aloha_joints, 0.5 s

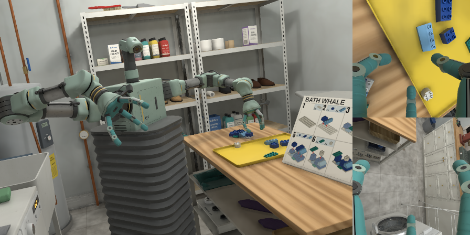R joints 71 117 -45 143 -109 65 -97, 339 -431 307, 78 1 -62, 29 -90 34, 142, tips 0 -82 147, 71 41 147, -71 41 147. L joints 98 73 -106 104 -106 70 -27, 496 384 77, 29 -23 -93, 74 -56 37, 76, tips 0 46 147, 40 -23 147, -39 -23 147. Torso joints 364. Base. Camera 943 -1198 501, -50 85 -19, 87 48 -13
[1.708, 1.268, -1.846, 1.823, -1.850, 1.226, -0.464, 0.53, 0.000, 0.046, 0.147, 0.040, -0.023, 0.147, -0.039, -0.023, 0.147, 1.244, 2.049, -0.794, 2.493, -1.898, 1.136, -1.685, 1.00, 0.000, -0.082, 0.147, 0.071, 0.041, 0.147, -0.071, 0.041, 0.147, 0.364, 0.000, 0.000, 0.000]

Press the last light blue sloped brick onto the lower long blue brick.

[1.599, 1.040, -1.758, 1.519, -1.611, 1.127, -0.820, 0.53, 0.000, 0.046, 0.147, 0.040, -0.023, 0.147, -0.039, -0.023, 0.147, 1.246, 2.051, -0.795, 2.494, -1.896, 1.135, -1.685, 1.00, 0.000, -0.082, 0.147, 0.071, 0.041, 0.147, -0.071, 0.041, 0.147, 0.364, 0.000, 0.000, 0.000]
